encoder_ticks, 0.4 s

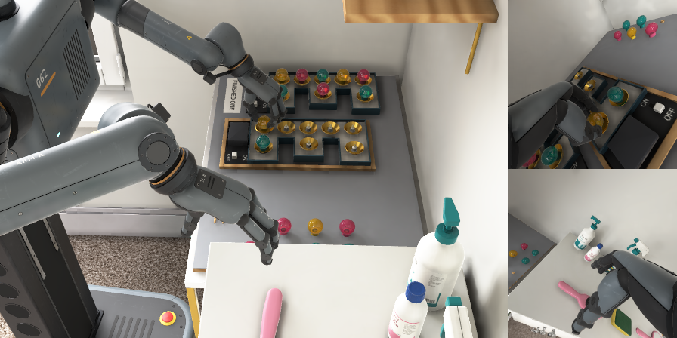R joints 71 111 -58 131 -93 61 -134, 448 -241 1162, -1 -1 -100, 100 1 -1, 96, tips 17 -13 122, 29 106 123, 6 107 125, -18 107 121. L joints -30 57 -7 123 37 -40 13, 406 364 846, 1 0 -100, -97 24 -1, 23, tips 16 -27 123, 25 -66 124, 6 -66 124, -14 -43 56. Torso joints 728. Camera 586 -766 1850, -13 68 -72, 99 15 -3
2858,3309,1385,3536,995,2744,518,96,17,-13,122,29,106,123,6,107,125,-18,107,121,1707,2693,1970,3449,2468,1592,2198,23,16,-27,123,25,-66,124,6,-66,124,-14,-43,56,728

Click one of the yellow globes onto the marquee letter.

2858,3306,1385,3534,994,2746,519,96,17,-13,122,29,106,124,6,107,125,-18,107,121,1708,2694,1971,3447,2472,1595,2196,25,16,-25,123,25,-68,124,6,-68,124,-14,-42,57,728
